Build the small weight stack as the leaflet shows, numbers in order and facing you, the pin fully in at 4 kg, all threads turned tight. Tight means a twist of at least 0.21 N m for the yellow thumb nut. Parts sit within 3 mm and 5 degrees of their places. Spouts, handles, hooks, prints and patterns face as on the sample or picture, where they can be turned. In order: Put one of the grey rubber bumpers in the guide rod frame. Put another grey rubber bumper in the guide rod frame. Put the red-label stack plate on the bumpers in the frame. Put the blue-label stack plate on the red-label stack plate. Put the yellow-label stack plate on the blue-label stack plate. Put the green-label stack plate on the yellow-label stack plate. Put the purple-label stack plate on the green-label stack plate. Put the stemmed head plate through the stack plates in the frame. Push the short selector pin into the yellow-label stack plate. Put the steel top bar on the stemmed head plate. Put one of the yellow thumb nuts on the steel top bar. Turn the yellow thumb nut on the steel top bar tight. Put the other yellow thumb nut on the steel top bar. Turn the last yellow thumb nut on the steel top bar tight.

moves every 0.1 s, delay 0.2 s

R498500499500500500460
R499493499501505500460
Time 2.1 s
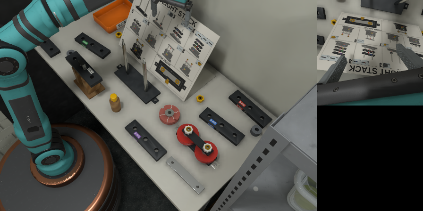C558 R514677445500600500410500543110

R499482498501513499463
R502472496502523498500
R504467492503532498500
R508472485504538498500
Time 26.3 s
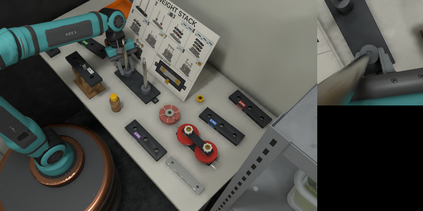C558 R471745441520593468411503455035

hold
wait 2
R499488499
R499474499
R499454499
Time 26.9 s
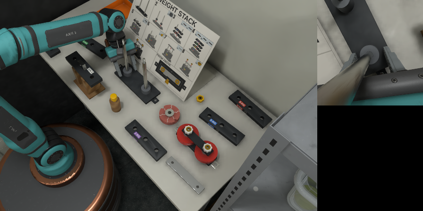C558 R471745441520593468411504455058

R499441500
R499432500
R499429500
R499429499
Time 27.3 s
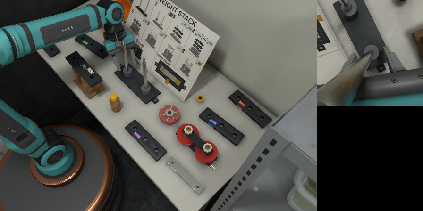C558 R471729441520593469411504455058

R500429499500500500506
R504430497501499500500
R511433495502498501500
R528447489504497502500
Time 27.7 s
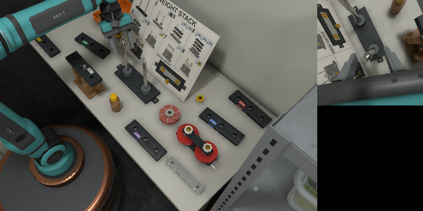C558 R471705441520593469411504455064

R546464484505497502500
R560483479506497502500
R566495476505497501500
R568502475505496501500
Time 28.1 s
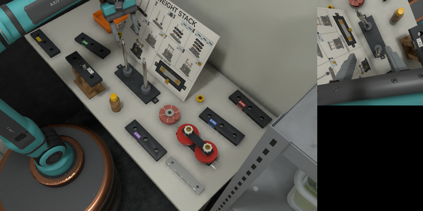C558 R481688437519595474412504452064

R568505474505496501500
R568505475505496501500
R568506475505496501500
R568506475505497501500
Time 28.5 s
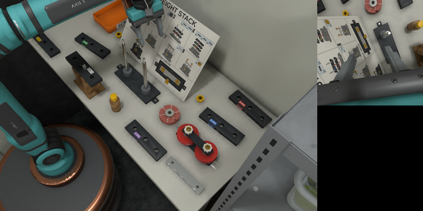C558 R503688430517597481414505449064

R568506475505497501500
R567506475505497501500
R566505475505496500500
R566505476505496500500
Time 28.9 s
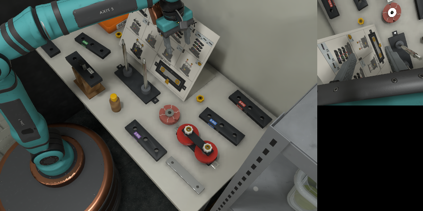C558 R527689422516598488416507446064

R566505475505496500500
R566505476505497501500
R566505476506497501500
R566506476505497500500
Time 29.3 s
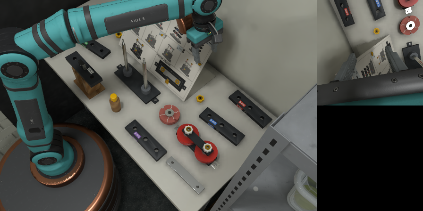C558 R549691414515599495419509443064

R566508476505496500500
R563515476505496500500
R559524479506496501500
R545540484506496501500
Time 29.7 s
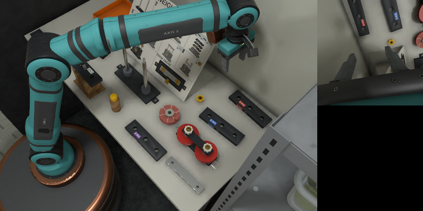C558 R572693406514599502421512440064

R530554490505497500500
R514565496504498500500
R504568499
R500569500
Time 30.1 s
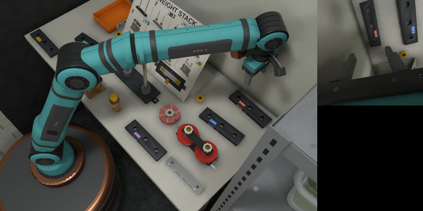C558 R588707401512599509423515438064

R499565500
R499553500
R499538500
R499521500
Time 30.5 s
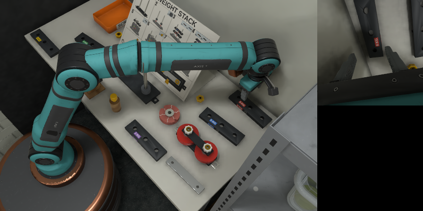C558 R588730401512599510423516438064

hold
hold
hold
hold
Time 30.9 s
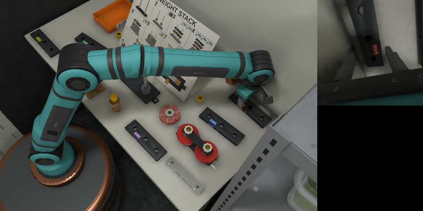C558 R589737401512599510423516438064

hold
R498500499
R497499500
hold
R498499500
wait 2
R499507500
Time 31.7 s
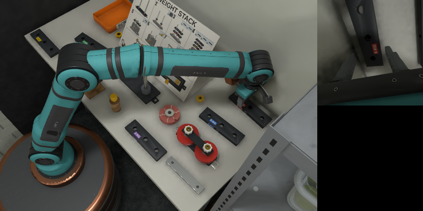C558 R588737401512599510423516438064

R500514501
R501522502
R502524502
R501522502
R500517501
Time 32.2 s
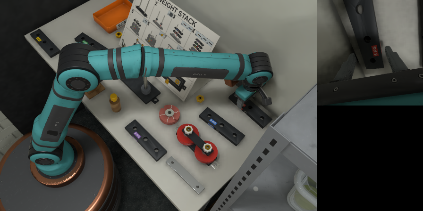C558 R589742402512599510423516438064

R499510501
R499504500
hold
R499500499500500499480
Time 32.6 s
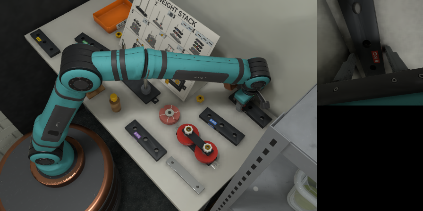C558 R589747402512599510423516438064

hold
hold
hold
hold
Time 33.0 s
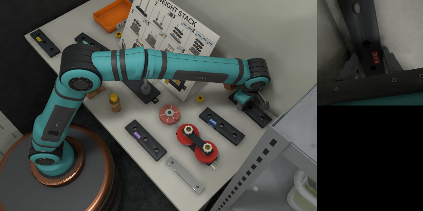C558 R589747402512599510423516438053

hold
R498500491500494500500
R498500482500489500500
R498500475500483500500
R498499474499482499500
R497499478499481499500
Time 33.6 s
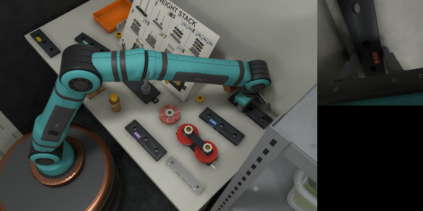C558 R589748398511599512430516430054

R497498481499483499500
R498498486500488499500
hold
hold
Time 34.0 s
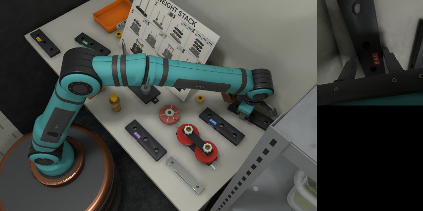C558 R588748392508599513445515418053

hold
R499498498500499499510
hold
hold
R499500500
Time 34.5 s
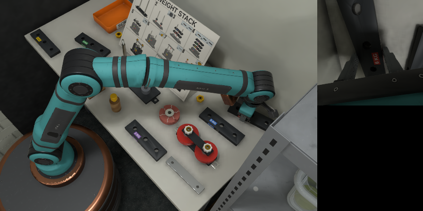C558 R588747391508599513446516417063

hold
hold
R499500500499500499500
R496499502495501495500
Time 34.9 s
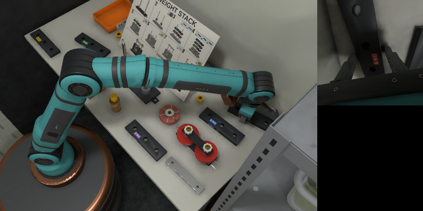C558 R588747391508599514447516417063

R493499504490501492500
R490498506486501488500
R489500506484501487500
R489501505483502486500
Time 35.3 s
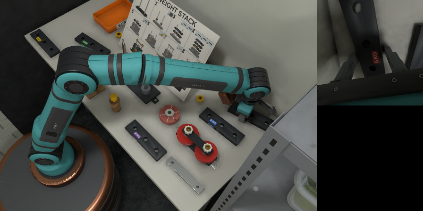C558 R587747392516599505447512416063

R489502506483502487500
R490501506483502487500
R491501505485502489500
R493501503490501492500
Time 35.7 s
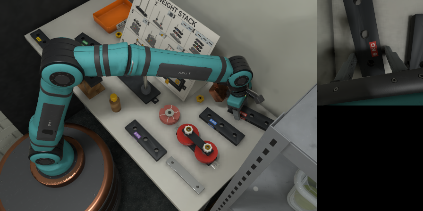C558 R584748394531594485447504416063

hold
hold
R499500500
hold
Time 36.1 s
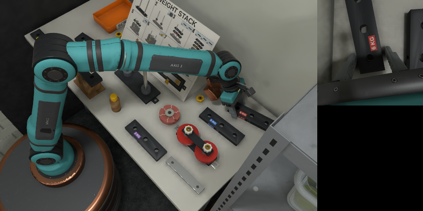C558 R582748395537590477446500416063

hold
hold
R498500501500500500473
R498500502500501500500
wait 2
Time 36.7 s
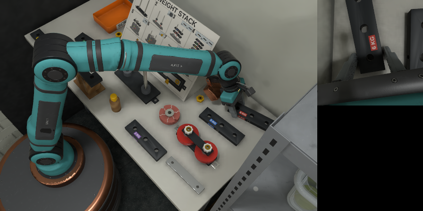C558 R582748395537590477446500416052

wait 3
R499493500
R499487500
R498482500
R498481499
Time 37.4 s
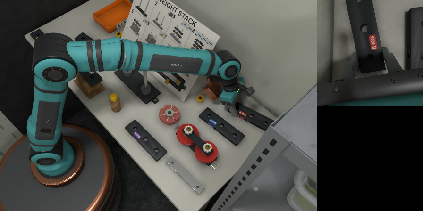C558 R582748396536590476445500416052

R498487500
hold
hold
R498494500
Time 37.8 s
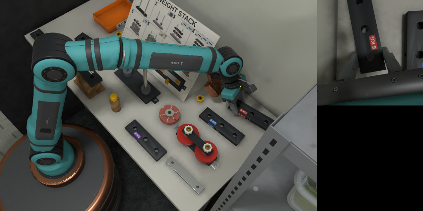C558 R582743396535591477445500416052

R498494500499500497500
R498494500498500497500
hold
hold
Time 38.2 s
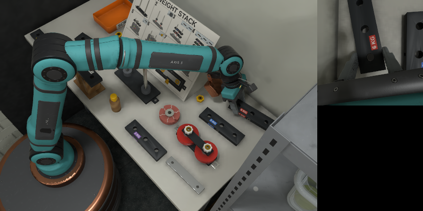C558 R582743396536591477445500416052

hold
R499503499
R499508499499500498500
R499513499
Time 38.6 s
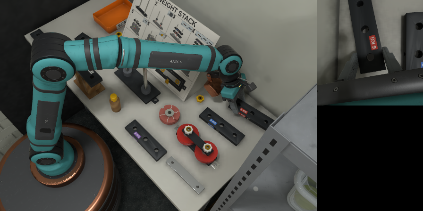C558 R582743396537590476445500416052

R499517500501500501511
R499513499
R499507499
hold
